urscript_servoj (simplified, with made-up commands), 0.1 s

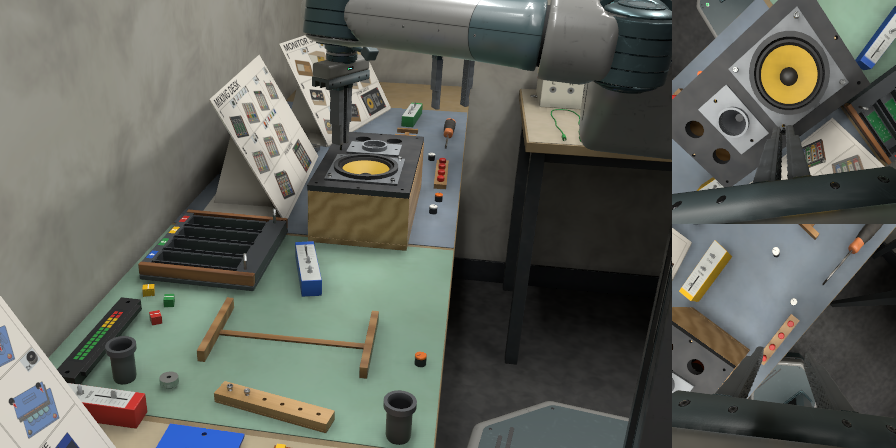R joints 111 72 -119 129 -91 79 106, 446 -384 962, 0 0 -100, -76 -65 0, 67. L joints 94 6 -101 83 95 -80 56, 611 -70 949, 0 0 -100, 35 94 0, 8. Torso joints 726. Base. Camera 97 1354 1451, 31 -85 -42, -94 -35 1
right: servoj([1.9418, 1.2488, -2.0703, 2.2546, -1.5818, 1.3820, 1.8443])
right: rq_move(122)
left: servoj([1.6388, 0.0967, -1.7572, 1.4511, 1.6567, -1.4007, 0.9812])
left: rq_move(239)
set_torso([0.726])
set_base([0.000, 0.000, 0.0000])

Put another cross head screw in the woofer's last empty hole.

left: servoj([1.6314, 0.0897, -1.7585, 1.4423, 1.6496, -1.3953, 0.9804])
left: rq_move(254)
set_base([0.000, 0.000, 0.0002])
